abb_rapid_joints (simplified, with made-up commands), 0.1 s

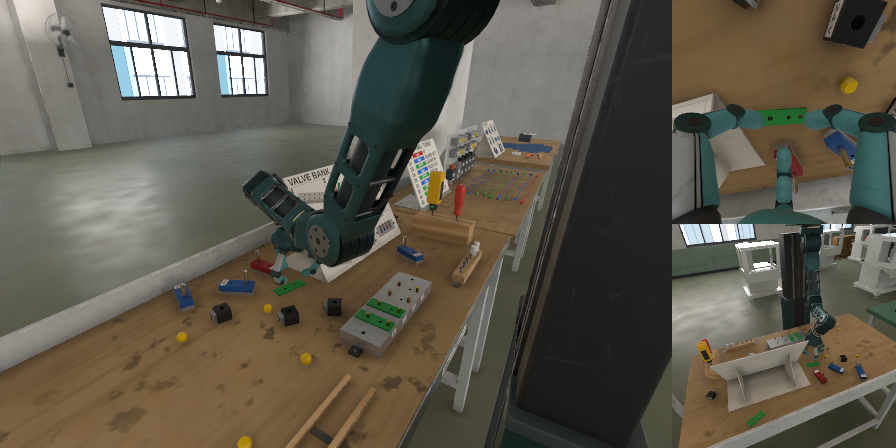R joints 21 18 83 -36 -113 -66, 427 -193 49, 13 -4 -99, 80 60 8, 50, tips 0 -33 138, 29 17 138, -29 17 138. Torso joints 798. Base. Camera -35 396 493, 46 -81 -38, -87 -49 1
MoveAbsJ [20.6,17.5,83.4,-35.7,-113.2,-65.6], v10, fine, tool0;
g_MoveTo 50.0;
Set_thumb [0.0,-33.2,138.2];
Set_index [29.0,16.7,137.7];
Set_middle [-28.7,16.6,138.1];
Set_torso [798.3];
Set_base [0.0,0.0,0.0];

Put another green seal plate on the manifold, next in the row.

MoveAbsJ [20.3,23.8,70.1,-37.0,-111.1,-69.0], v600, fine, tool0;
g_MoveTo 50.1;
Set_thumb [0.0,-33.4,138.3];
Set_index [28.7,16.7,138.1];
Set_middle [-29.1,16.4,138.2];
